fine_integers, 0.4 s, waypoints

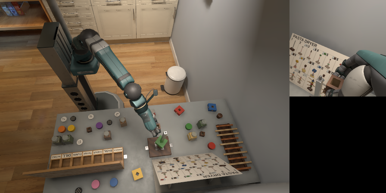R 486 -634 364, 45 -1 -89, 2 -100 2, 25, tips 15 26 124, 21 66 125, 4 66 125. Base. Camera 364 -888 1115, 9 50 -86, 99 -13 3
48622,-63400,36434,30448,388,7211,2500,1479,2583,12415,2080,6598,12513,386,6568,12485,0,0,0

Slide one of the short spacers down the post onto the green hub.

48991,-65563,37053,30017,-468,8073,1029,1534,3901,12141,2029,5710,12254,407,5998,12266,61,0,-1
